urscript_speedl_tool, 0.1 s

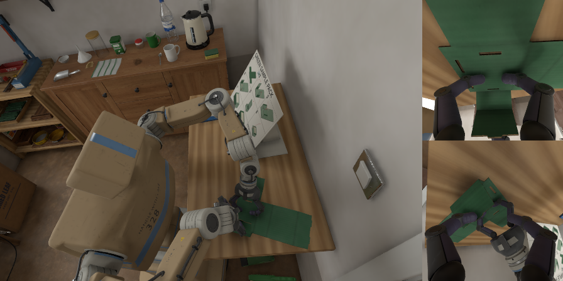R -54 829 298, 11 92 38, -49 -29 82, 53, tips 0 -35 133, 0 34 134. L -14 922 334, -13 91 -38, 94 -1 -34, 26, tips 0 23 127, 0 -20 128. Base. Camera 922, -13 79 60, 99 16 0

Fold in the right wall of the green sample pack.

speedl(in_tool([0.000, 0.000, 0.000, 0.00, 0.00, 0.00]), a=5) # right
rq_move(147) # right
set_thumb([0.000, 0.000, 0.000]) # right
set_index([0.000, 0.000, 0.000]) # right
speedl(in_tool([0.000, 0.000, 0.000, 0.00, 0.00, 0.00]), a=5) # left
rq_move(187) # left
set_thumb([0.000, 0.000, 0.000]) # left
set_index([0.000, 0.000, 0.000]) # left
set_base([0.000, 0.000, 0.00])
